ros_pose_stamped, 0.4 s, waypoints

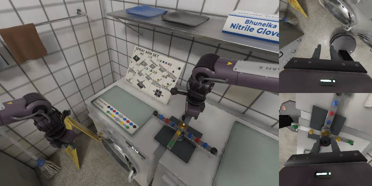R 513 -170 181, 0 0 -100, 98 -19 1, 34. L 366 371 78, -1 -1 -100, -5 -100 1, 30. Base. Camera 139 12 676, 72 8 -69, 11 -99 0
right_pose: {position: {x: 0.5135, y: -0.1704, z: 0.1811}, orientation: {x: 0.771, y: 0.637, z: 0.001, w: 0.003}}
right_gripper: {position: 0.0340}
left_pose: {position: {x: 0.3656, y: 0.3707, z: 0.0779}, orientation: {x: 1.000, y: -0.026, z: -0.006, w: 0.005}}
left_gripper: {position: 0.0299}
base: {forward: 0.0000, left: 0.0000, turn_left: 0.000}

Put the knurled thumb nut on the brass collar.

right_pose: {position: {x: 0.5142, y: -0.1703, z: 0.1797}, orientation: {x: 0.769, y: 0.639, z: 0.001, w: 0.003}}
right_gripper: {position: 0.0003}
left_pose: {position: {x: 0.3655, y: 0.3696, z: 0.0783}, orientation: {x: 0.999, y: -0.034, z: -0.007, w: 0.006}}
base: {forward: 0.0000, left: 0.0000, turn_left: 0.001}
